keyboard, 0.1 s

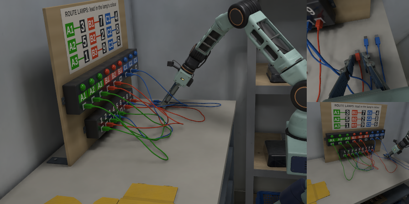R 17 542 1603, -58 81 7, 12 0 99, 27. Base. Camera 570, -2 32 95, 100 7 0

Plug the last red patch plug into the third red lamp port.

-
